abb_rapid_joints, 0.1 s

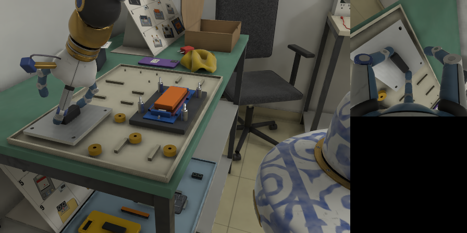R joints 11 35 -8 104 31 11 29, 626 -174 916, 51 -14 -85, 19 -95 26, 73, tips 0 -44 147, 39 23 146, -39 22 147. Torso joints 535. Base. Camera 326 355 1208, 8 -86 -51, -100 -9 -1
MoveAbsJ [11.4,35.0,-8.0,104.5,31.1,10.5,29.0], vmax, fine, tool0;
g_MoveTo 73.3;
Set_thumb [0.0,-44.3,146.8];
Set_index [39.1,22.6,146.4];
Set_middle [-38.6,22.1,146.6];
Set_torso [535.5];
Set_base [0.0,0.0,0.0];

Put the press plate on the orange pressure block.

MoveAbsJ [12.7,35.9,-6.4,104.8,31.5,9.1,28.1], vmax, fine, tool0;
g_MoveTo 60.4;
Set_thumb [0.0,-41.3,146.8];
Set_index [36.1,20.6,146.4];
Set_middle [-35.6,21.1,146.6];
Set_base [0.2,0.1,0.0];
